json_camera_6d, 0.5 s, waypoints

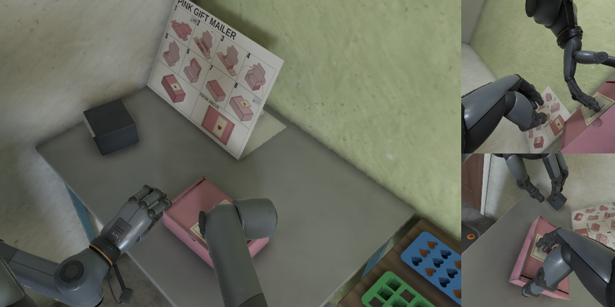R -19 201 1070, 7 70 71, -59 -55 59, 83, tips 17 -3 124, 28 97 125, 6 96 124, -17 96 121. L -149 118 1043, 40 -23 89, -45 80 40, 16, tips 17 -30 123, 25 -63 124, 6 -63 124, -14 -63 120. Base. Camera 1024, 0 -66 -75
{"right": {"position": [-0.019, 0.201, 1.070], "rotation": [-0.806, 0.463, -0.370, -0.588, -0.550, 0.594], "gripper": 0.083, "thumb": [0.017, -0.003, 0.124], "index": [0.028, 0.097, 0.125], "middle": [0.006, 0.096, 0.124], "ring": [-0.017, 0.096, 0.121]}, "left": {"position": [-0.149, 0.118, 1.043], "rotation": [0.800, 0.560, -0.215, -0.449, 0.797, 0.405], "gripper": 0.016, "thumb": [0.017, -0.030, 0.123], "index": [0.025, -0.063, 0.124], "middle": [0.006, -0.063, 0.124], "ring": [-0.014, -0.063, 0.120]}, "base": [0.000, 0.000, 0.000]}

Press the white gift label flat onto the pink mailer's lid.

{"right": {"position": [0.016, 0.203, 1.037], "rotation": [-0.806, 0.456, -0.378, -0.587, -0.539, 0.603], "gripper": 0.083, "thumb": [0.017, -0.003, 0.124], "index": [0.028, 0.096, 0.125], "middle": [0.006, 0.097, 0.125], "ring": [-0.017, 0.096, 0.121]}, "left": {"position": [-0.148, 0.118, 1.044], "rotation": [0.799, 0.561, -0.214, -0.451, 0.796, 0.404], "gripper": 0.015, "thumb": [0.017, -0.030, 0.123], "index": [0.025, -0.063, 0.124], "middle": [0.006, -0.063, 0.124], "ring": [-0.014, -0.063, 0.120]}, "base": [0.000, 0.000, 0.000]}
